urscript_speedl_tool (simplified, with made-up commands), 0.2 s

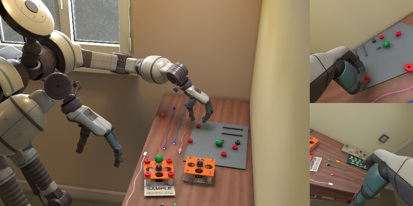R -170 741 1108, 0 100 0, 92 0 -40, 119, tips 21 -14 152, 30 130 154, 6 130 155. L 227 995 1815, 0 100 0, -99 0 13, 34, tips 21 -31 153, 34 -85 155, 9 -86 155. Base. Camera 1059, 0 45 89, 100 -1 0

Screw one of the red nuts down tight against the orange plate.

right: speedl(in_tool([0.000, 0.000, 0.000, 0.00, 0.00, 0.00]), a=5)
right: rq_move(0)
right: set_thumb([0.000, 0.000, 0.000])
right: set_index([0.000, 0.000, 0.000])
right: set_middle([0.000, 0.000, 0.000])
left: speedl(in_tool([0.004, 0.000, 0.033, 0.00, 0.00, 0.00]), a=5)
left: rq_move(182)
left: set_thumb([0.000, 0.000, 0.000])
left: set_index([0.000, 0.000, 0.000])
left: set_middle([0.000, 0.000, 0.000])
set_base([0.000, 0.000, 0.00])
